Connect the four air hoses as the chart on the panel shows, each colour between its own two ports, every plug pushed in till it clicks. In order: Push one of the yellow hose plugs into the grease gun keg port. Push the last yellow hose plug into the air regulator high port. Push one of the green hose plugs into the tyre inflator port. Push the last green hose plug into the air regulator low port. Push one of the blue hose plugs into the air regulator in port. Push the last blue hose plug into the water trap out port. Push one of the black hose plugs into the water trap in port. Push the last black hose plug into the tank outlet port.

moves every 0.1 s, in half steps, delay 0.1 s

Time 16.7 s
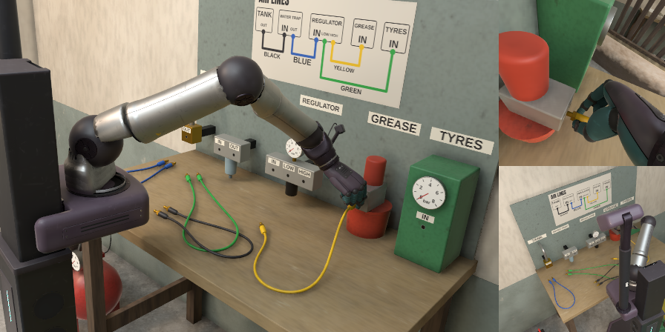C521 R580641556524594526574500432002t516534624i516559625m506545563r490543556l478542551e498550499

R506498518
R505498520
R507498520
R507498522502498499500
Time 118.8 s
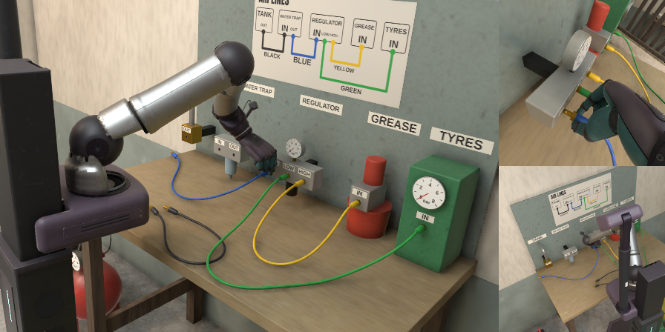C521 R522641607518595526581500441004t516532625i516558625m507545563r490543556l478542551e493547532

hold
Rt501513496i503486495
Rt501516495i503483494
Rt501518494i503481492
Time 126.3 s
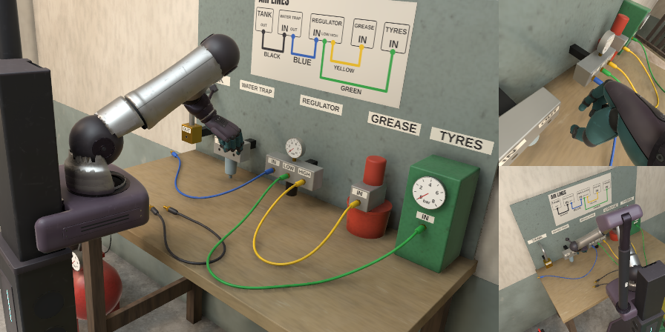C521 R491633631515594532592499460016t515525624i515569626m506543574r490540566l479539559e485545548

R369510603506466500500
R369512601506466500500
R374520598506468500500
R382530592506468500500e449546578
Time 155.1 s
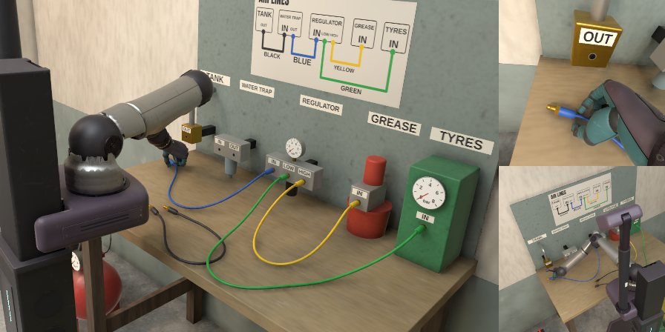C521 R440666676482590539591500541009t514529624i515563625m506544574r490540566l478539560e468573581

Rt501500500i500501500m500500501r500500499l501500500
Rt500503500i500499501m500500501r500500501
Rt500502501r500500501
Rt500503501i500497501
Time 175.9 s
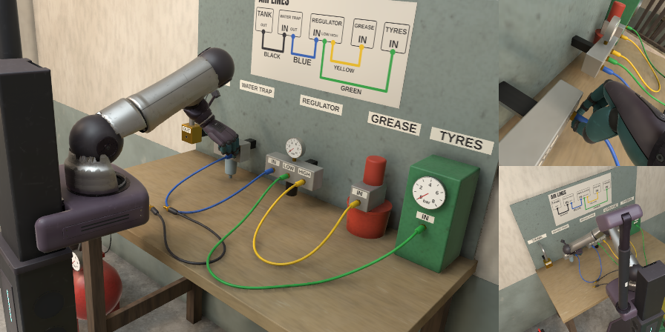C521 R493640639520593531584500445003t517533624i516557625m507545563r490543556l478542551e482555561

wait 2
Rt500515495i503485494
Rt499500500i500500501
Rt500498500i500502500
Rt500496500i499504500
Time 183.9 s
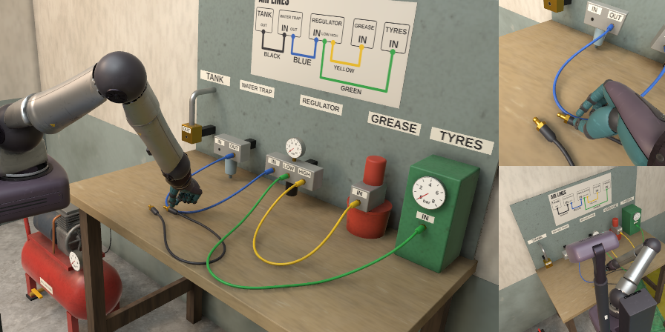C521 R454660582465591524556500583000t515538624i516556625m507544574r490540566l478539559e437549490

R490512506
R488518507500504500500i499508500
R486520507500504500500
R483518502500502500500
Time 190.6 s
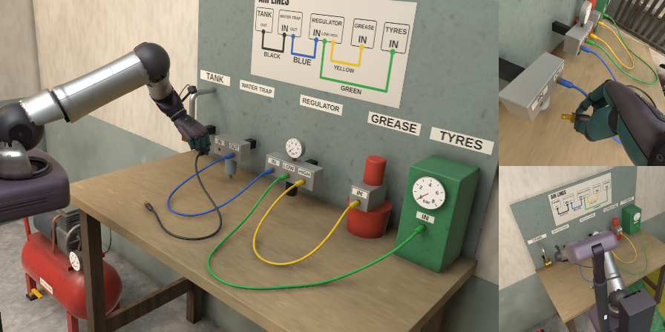C521 R470639641523594525573500432002t512535624i518558626m507545563r490543556l478542550e438555564

hold
hold
hold
hold
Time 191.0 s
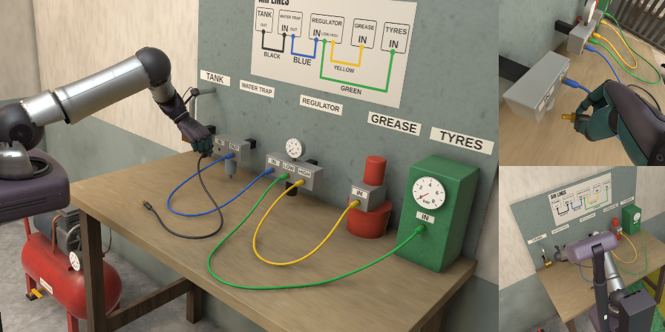C521 R472641642524594526573500432002t512535624i518558626m507545563r490543556l478542550e438557566

hold
hold
hold
hold
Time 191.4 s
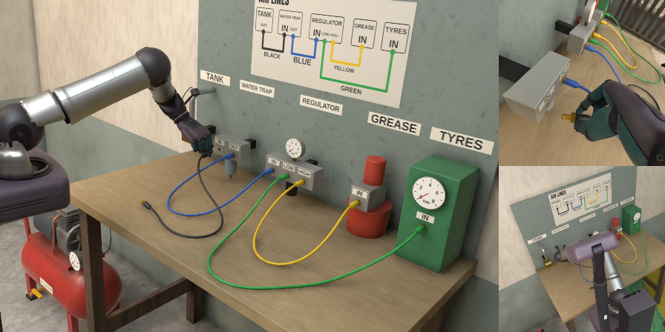C521 R472641642524594526573500432002t512535624i518558626m507545563r490543556l478542550e438557566

Rt509525490
hold
hold
hold
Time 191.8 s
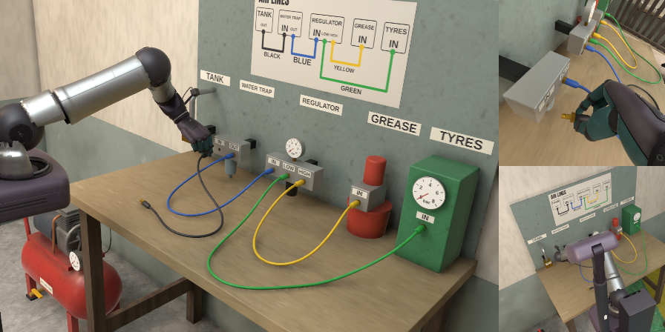C521 R472641642524594526573500432002t513535624i518558626m507545563r490543556l478542550e438557566

hold
hold
hold
hold
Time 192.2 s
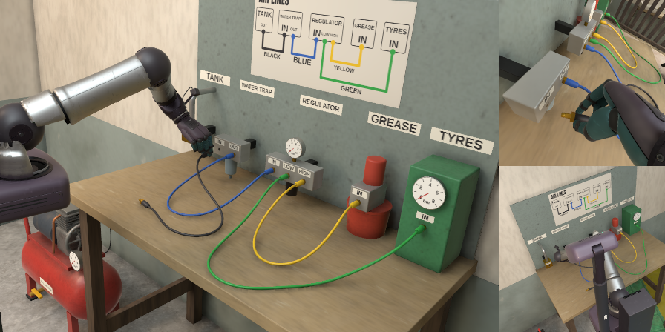C521 R472641642524594526573500432002t514535625i518558626m507545563r490543556l478542550e438557566

hold
hold
hold
hold
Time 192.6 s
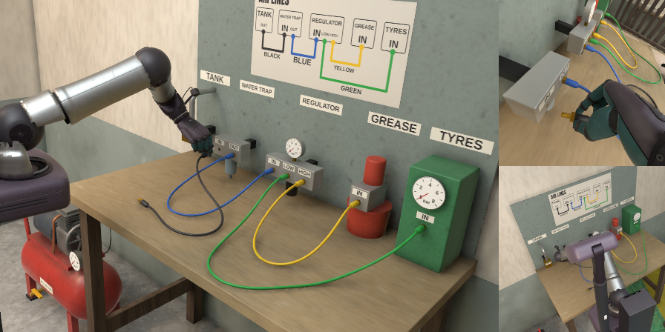C521 R472641642524594526573500432002t514535625i518558626m507545563r490543556l478542550e438557566

Rt506525490
hold
hold
hold
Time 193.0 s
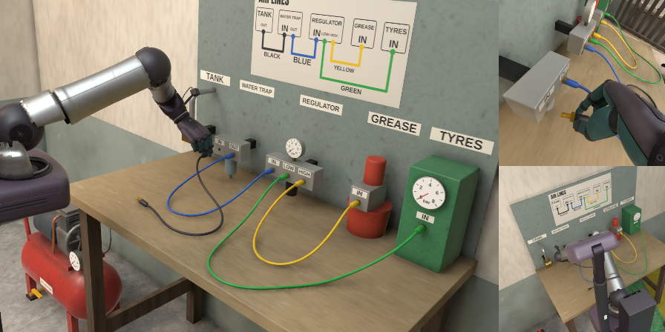C521 R472641642524594526573500432002t514535625i518558626m507545563r490543556l478542550e438557566

hold
hold
hold
hold
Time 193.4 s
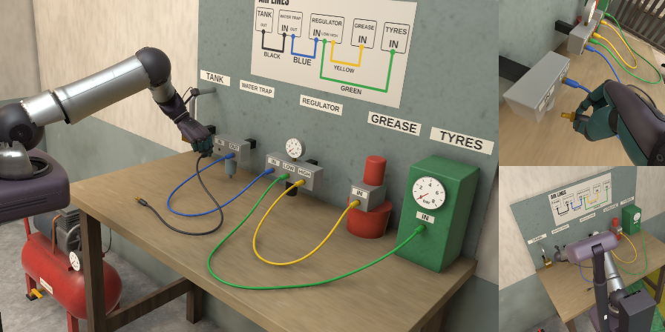C521 R472641642524594526573500432002t514535625i518558626m507545563r490543556l478542550e438557566

hold
hold
hold
hold
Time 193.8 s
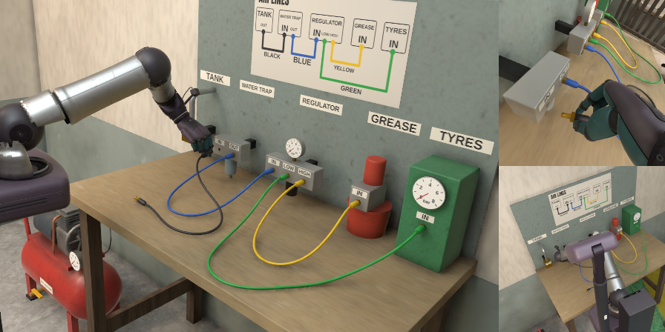C521 R472641642524594526573500432002t514535625i518558626m507545563r490543556l478542550e438557566

hold
hold
hold
Rt505525490
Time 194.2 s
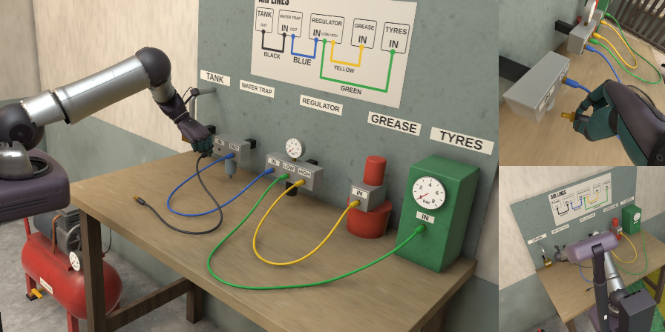C521 R472641642524594526573500432002t514535625i518558626m507545563r490543556l478542550e438557566

hold
R499498506500508500500
R503496511500520498500
R506496516502526499500
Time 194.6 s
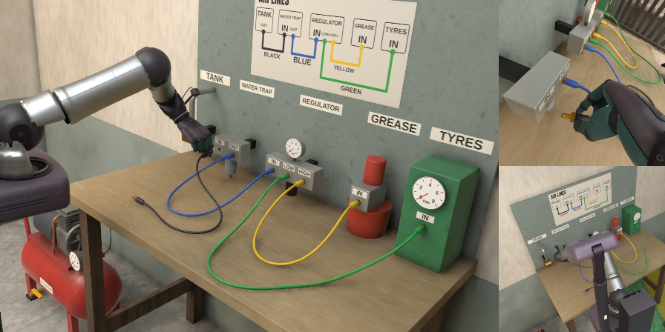C521 R472641642524594526573500431002t513535624i518558626m507545563r490543556l478542550e438557566

R508496517503530497500
R505498514
R502500507500514498500
R500500502
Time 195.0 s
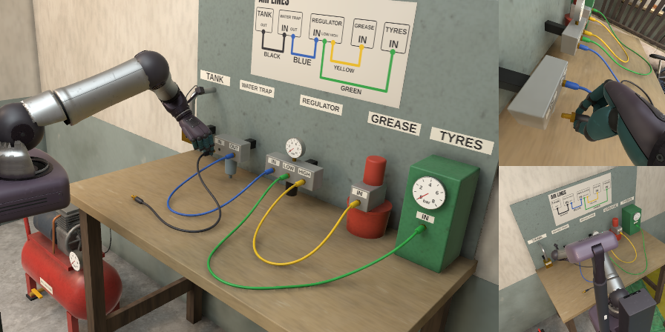C521 R474640645528593523562500422002t513535624i518558626m507545563r490543556l478542550e436561571

hold
hold
hold
hold
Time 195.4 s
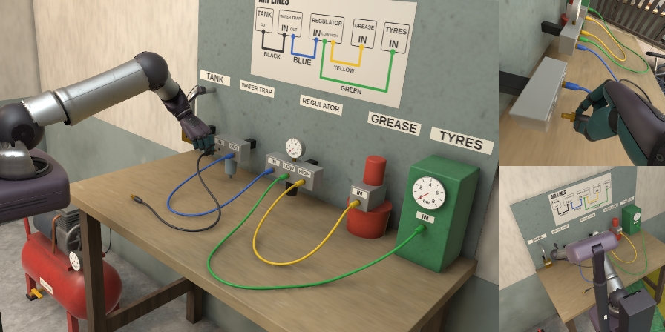C521 R474640645529593522560500420002t513535624i518558626m507545563r490543556l478542550e435561572

hold
hold
hold
hold
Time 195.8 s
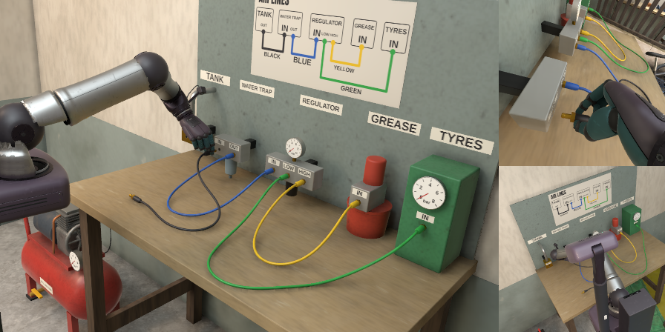C521 R474640645529593522560500420002t513535624i518558626m507545563r490543556l478542550e435561572

hold
hold
hold
hold
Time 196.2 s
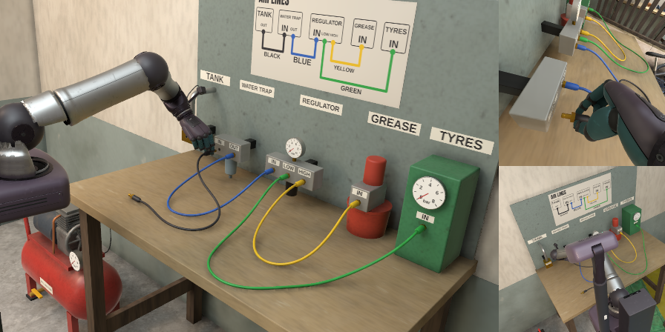C521 R474640645529593522560500420002t513535624i518558626m507545563r490543556l478542550e435561572

hold
hold
hold
hold
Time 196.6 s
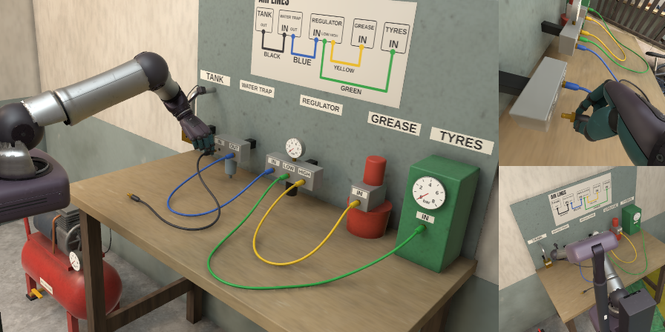C521 R474640645529593522560500420002t513535624i518558626m507545563r490543556l478542550e435561572

hold
hold
hold
hold
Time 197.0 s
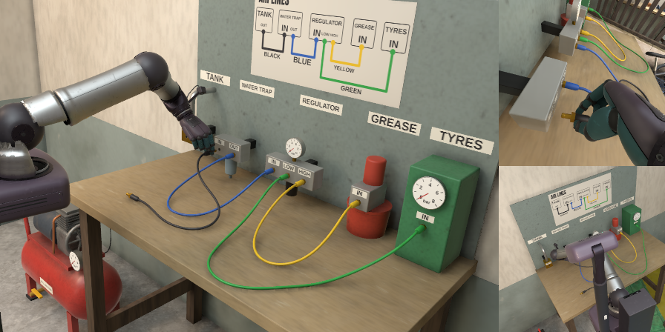C521 R474640645529593522560500420002t513535624i518558626m507545563r490543556l478542550e435561572

hold
hold
hold
hold
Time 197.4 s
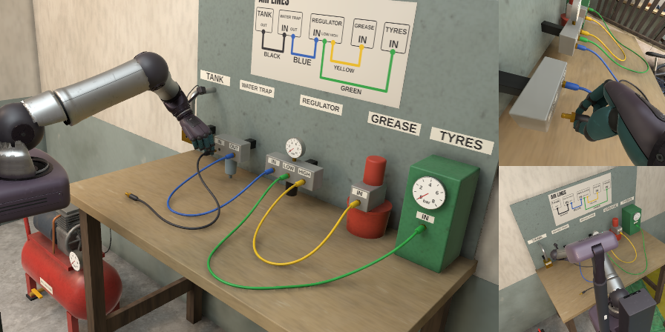C521 R474640645529593522560500420002t513535624i518558626m507545563r490543556l478542550e435561572

hold
hold
hold
hold
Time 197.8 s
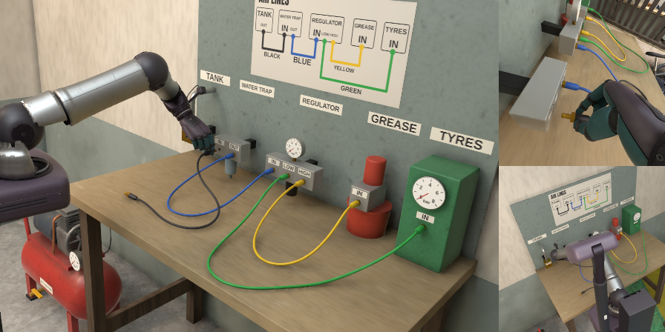C521 R474640645529593522560500420002t513535624i518558626m507545563r490543556l478542550e435561572

hold
hold
hold
R503498505
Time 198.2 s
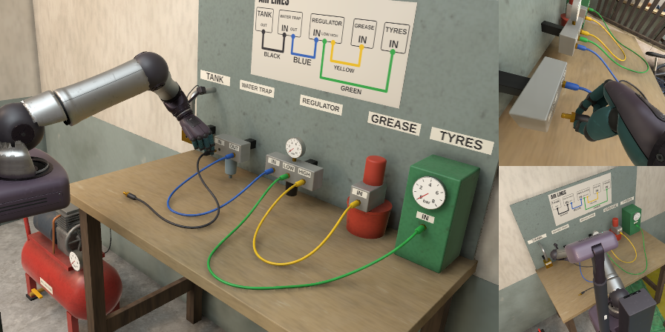C521 R474640645529593522560500420002t513535624i518558626m507545563r490543556l478542550e435561572

R508498510
R509498513
R509500515
R509500513
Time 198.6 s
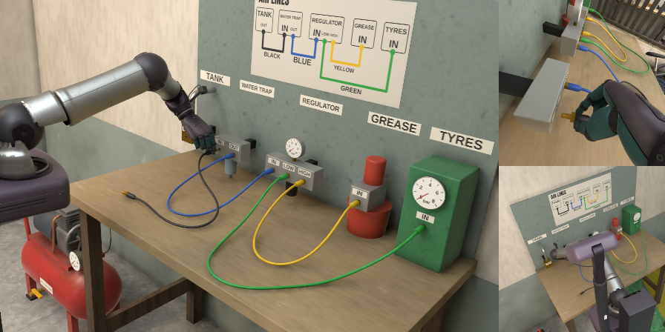C521 R475640646529593522560500420002t513535624i518558626m507545563r490543556l478542550e435562573

R509500513
R509500513
R507500512
hold
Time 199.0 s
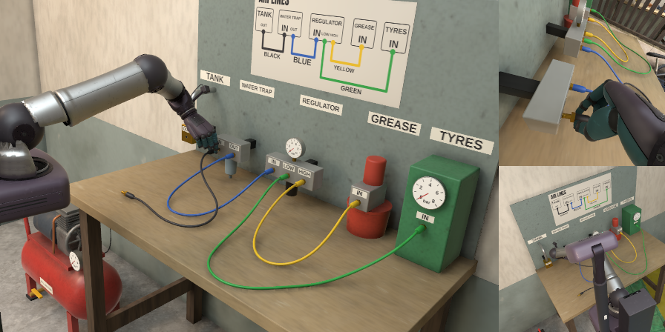C521 R478640649529593522560500420002t513535624i518558626m507545563r490543556l478542550e434564575

hold
hold
hold
hold
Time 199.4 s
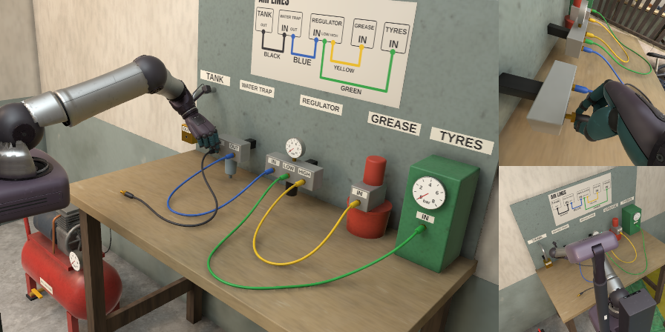C521 R478640649529593522560500420002t512535624i518559626m507545563r490543556l478542550e434564576

hold
hold
hold
hold
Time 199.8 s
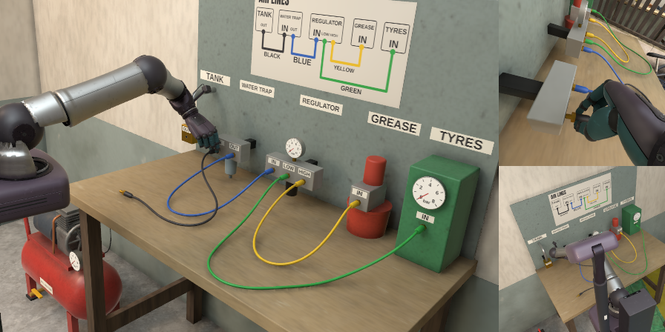C521 R478640649529593522560500420002t512535624i518559626m507545563r490543556l478542550e434564576

hold
hold
hold
hold
